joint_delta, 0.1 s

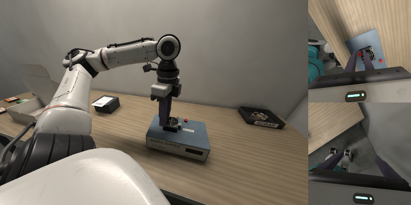R joints -15 142 39 82 -41 105 -155, 396 -314 306, 0 0 -100, 0 -100 0, 128. L joints 143 68 -118 120 117 -99 164, 342 309 129, 0 0 -100, 91 41 0, 25. Torso joints 206. Base. Head 54 30. Camera 122 73 400, 50 70 -50, 81 -58 0

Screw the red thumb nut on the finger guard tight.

L501505501503498502496475 B500500500
